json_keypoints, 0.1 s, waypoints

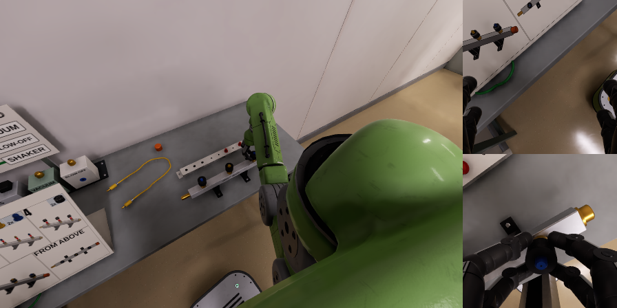R 429 -418 110, 0 0 -100, -57 -82 0, 15, tips 19 -15 146, 18 16 147, -18 16 146, -18 -14 146. L 347 431 109, 50 -35 -79, -73 -66 -18, 126, tips 18 74 147, 18 -74 147, -18 -74 147, -18 74 147. Base. Head -37 52. Camera 92 -45 746, 49 -37 -79, -60 -80 0
{"right": {"points": [429.3, -418.1, 229.9, 439.4, -403.8, 109.9, 419.6, -432.1, 109.8], "thumb": [18.9, -14.5, 146.4], "index": [18.4, 16.0, 146.6], "middle": [-18.4, 15.7, 146.0], "ring": [-18.4, -14.0, 146.2]}, "left": {"points": [286.2, 472.6, 203.8, 293.3, 382.9, 95.9, 400.3, 478.9, 122.0], "thumb": [18.4, 74.0, 146.6], "index": [18.4, -74.1, 146.5], "middle": [-18.4, -74.1, 146.5], "ring": [-18.4, 74.1, 146.5]}, "base": [0.0, 0.0, 0.000], "head": [-0.648, 0.905]}

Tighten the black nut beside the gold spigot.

{"right": {"points": [429.7, -418.5, 229.9, 441.0, -401.7, 110.0, 418.1, -434.7, 109.9], "thumb": [18.9, -17.7, 146.4], "index": [18.4, 18.0, 146.5], "middle": [-18.4, 17.7, 145.9], "ring": [-18.4, -17.4, 146.2]}, "left": {"points": [286.0, 472.6, 203.8, 293.2, 382.9, 95.8, 400.2, 478.9, 122.1]}, "base": [0.3, 0.7, 0.001], "head": [-0.641, 0.904]}
